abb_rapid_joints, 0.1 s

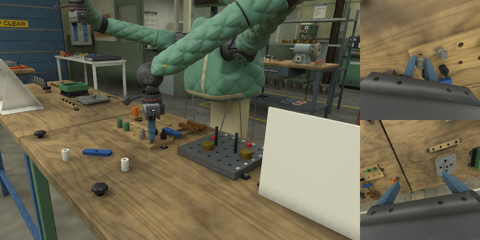R joints 107 48 -85 104 -75 104 -122, 737 -229 362, 0 0 -100, 0 -100 0, 110. L joints -55 132 33 109 105 -56 18, 731 352 47, 0 0 -100, -46 -89 0, 23. Torso joints 664. Base. Camera 1212 1075 382, -61 -73 -31, -77 64 1
T_ROB_R: MoveAbsJ [106.7,48.3,-85.0,104.3,-74.9,103.8,-121.6], vmax, fine, tool0;
T_ROB_R: g_MoveTo 110.0;
T_ROB_L: MoveAbsJ [-54.5,132.4,33.4,109.4,105.1,-56.2,18.2], vmax, fine, tool0;
T_ROB_L: g_MoveTo 22.8;
Set_torso [663.7];
Set_base [0.0,0.0,0.0];

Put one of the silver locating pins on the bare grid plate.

T_ROB_R: MoveAbsJ [106.8,48.3,-85.0,104.4,-74.9,103.8,-121.6], vmax, fine, tool0;
T_ROB_L: MoveAbsJ [-50.6,130.0,32.9,110.7,106.3,-59.3,16.6], vmax, fine, tool0;
T_ROB_L: g_MoveTo 0.0;
